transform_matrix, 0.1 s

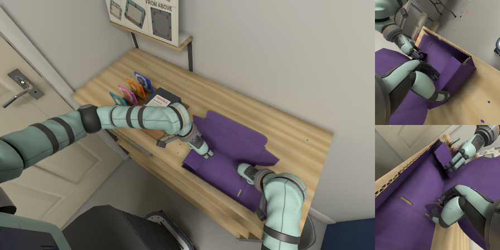R 526 -127 26, 25 -2 -97, 8 100 0, 0, tips 16 32 90, 16 43 92, 6 37 53. L 481 45 52, 19 20 -96, -16 97 17, 42, tips 13 -13 105, 17 -68 105, 2 -66 103. Base. Camera 281 -133 646, 36 40 -84, 68 -73 -6
right matrix: -0.966 0.084 0.246 0.526 0.082 0.996 -0.021 -0.127 -0.247 0.000 -0.969 0.026; gripper: 0.000; thumb: 0.016 0.032 0.090; index: 0.016 0.043 0.092; middle: 0.006 0.037 0.053
left matrix: -0.968 -0.156 0.195 0.481 -0.116 0.972 0.203 0.045 -0.221 0.174 -0.960 0.052; gripper: 0.042; thumb: 0.013 -0.013 0.105; index: 0.017 -0.068 0.105; middle: 0.002 -0.066 0.103
base: 0.000 0.000 0.000

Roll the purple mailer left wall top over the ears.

right matrix: -0.966 0.084 0.246 0.528 0.081 0.996 -0.023 -0.124 -0.247 -0.002 -0.969 0.024; thumb: 0.018 0.049 0.079; index: 0.020 0.026 0.077
left matrix: -0.970 -0.155 0.187 0.483 -0.112 0.968 0.224 0.048 -0.216 0.196 -0.956 0.047; gripper: 0.026; thumb: 0.013 -0.029 0.102; index: 0.017 -0.059 0.104; middle: 0.004 -0.062 0.104
